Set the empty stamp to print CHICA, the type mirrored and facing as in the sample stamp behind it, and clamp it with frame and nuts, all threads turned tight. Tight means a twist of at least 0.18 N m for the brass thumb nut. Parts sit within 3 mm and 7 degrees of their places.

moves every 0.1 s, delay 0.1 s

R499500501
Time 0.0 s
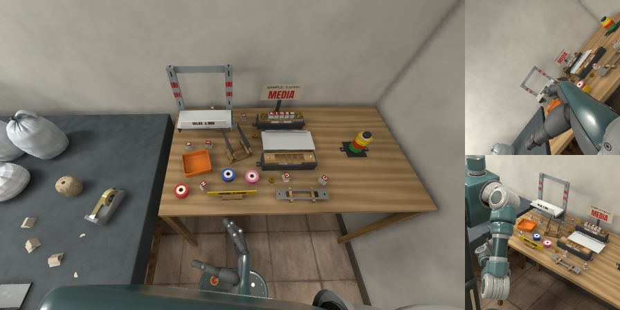C556 R489629271420495560560500580096t515488623i521606624m504606625r487607622l472604602e577613182 E505556

B500500503
B499501510
B498501521
B497502533
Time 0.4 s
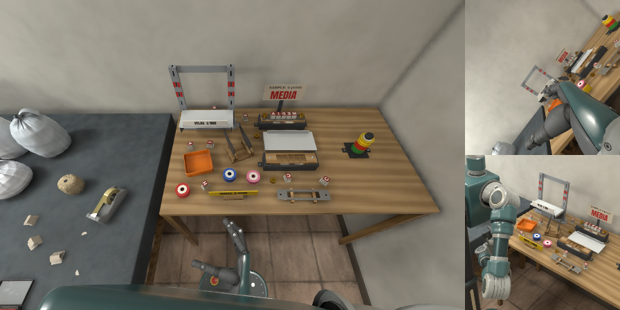C557 R489629271420495560560500580096t515488623i521606624m504606625r487607622l472604602e577613182 E505556

B496502543
B495503552
B494503559
B494503566
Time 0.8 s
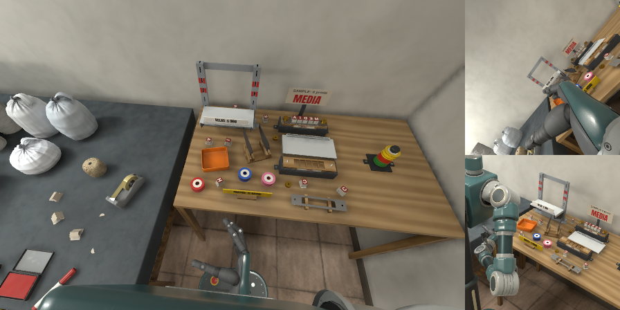C557 R489629271420495560560500580096t515488623i521606624m504606625r487607622l472604602e577613182 E505556

B494503572
B493504577
B492504579
B492504580
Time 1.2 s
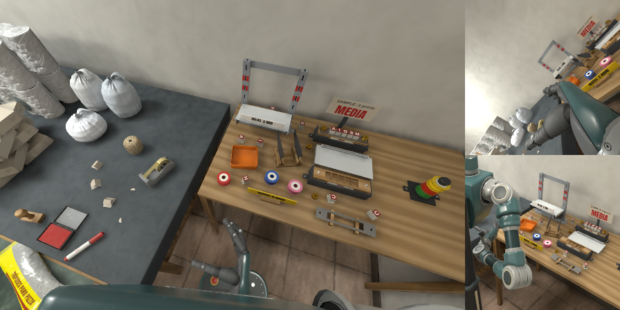C557 R489629271420495560560500580096t515488623i521606624m504606625r487607622l472604602e577613182 E505556

B493504580
B493504579
B493503576
B493503572
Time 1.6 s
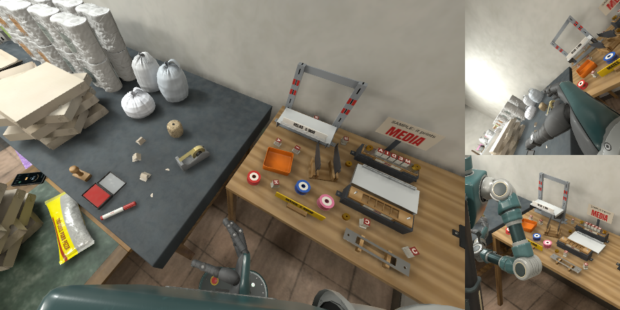C557 R489629271420495560560500580096t515488623i521606624m504606625r487607622l472604602e577613182 E505556

B494503566
B495503558
B495503550
B496502541
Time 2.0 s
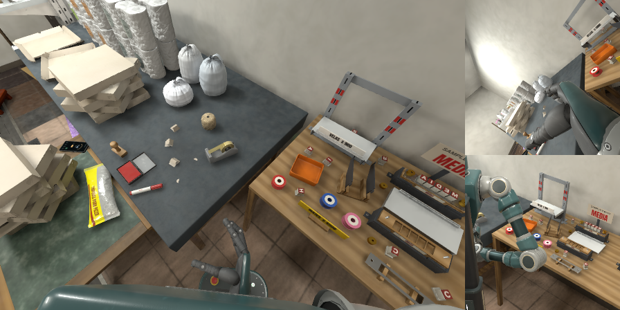C557 R489629271420495560560500580096t515488623i521606624m504606625r487607622l472604602e577613182 E505556

B497502531
B498501521
B499501510
hold
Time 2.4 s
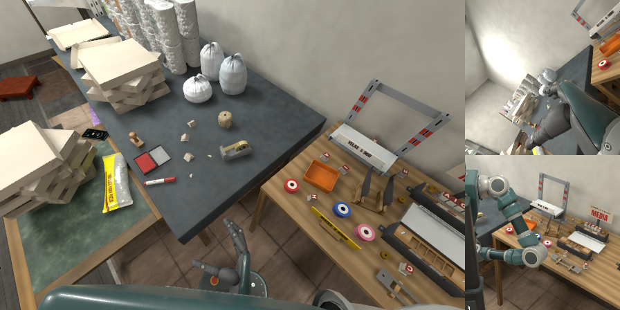C556 R489629271420495560560500580096t515488623i521606624m504606625r487607622l472604602e577613182 E505556

hold
hold
hold
E497500
E481498
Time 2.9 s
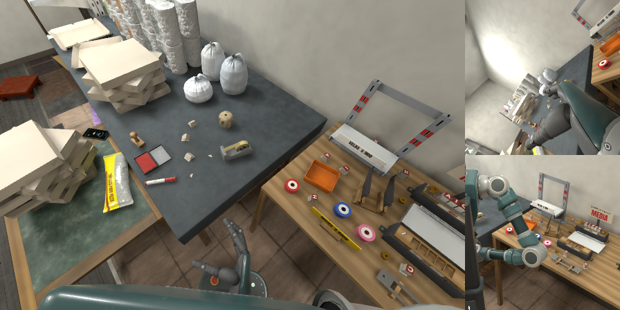C556 R489629271420495560560500580096t515488623i521606624m504606625r487607622l472604602e577613183 E505556

E454494
E421490
E390486
E365483
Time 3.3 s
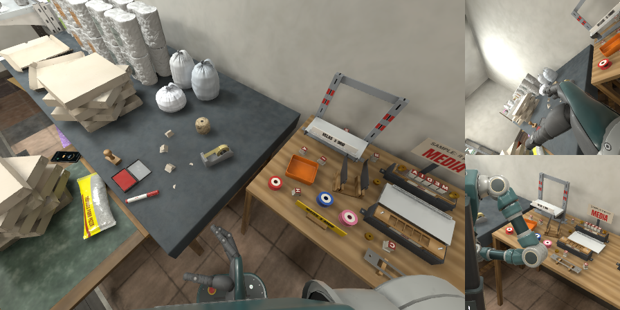C554 R477630264404495529529500596096t515488623i521606624m504606625r487607622l472604602e590613211 E485554

E349481
E344480
E349481
E365483
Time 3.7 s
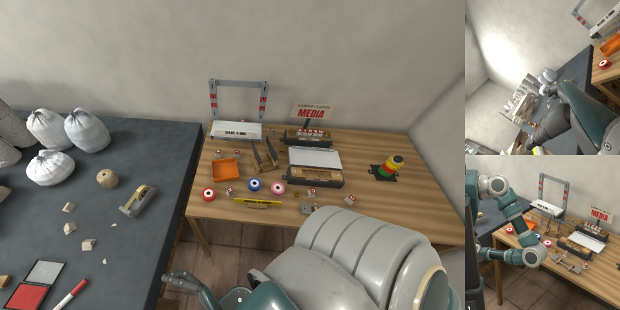C549 R463632241407495465465500594096t515488623i521606624m504606625r487607622l472604602e585615268 E448549

E391486
E424490
E457494
hold
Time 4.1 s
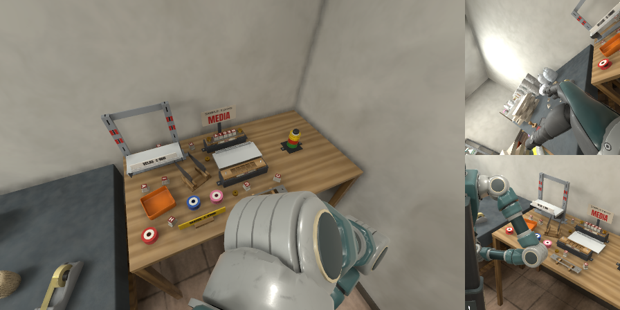C547 R461632228422495438438500578096t515488623i521606624m504606625r487607622l472604602e569616291 E430547

hold
hold
hold
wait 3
R498500501
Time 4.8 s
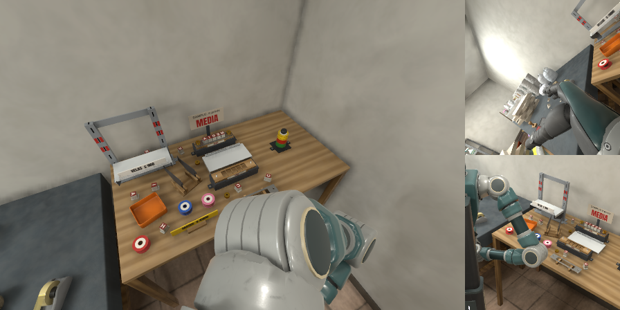C547 R461632227424495436436500577096t515488623i521606624m504606625r487607622l472604602e568616293 E428547

R496501504499502500500
R493501508499503500500
R490501512498505501500
R488500517497506501500
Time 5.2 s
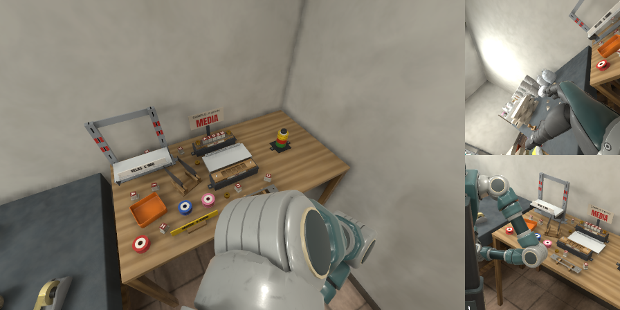C547 R459633231421493439439501579096t515488623i521606624m504606625r487607622l472604602e567616292 E428547

R486501522497508501500e501501495
R485500527497509502500e501502493
R484500531496511503500e500503493
R483499536495512503500e499503492
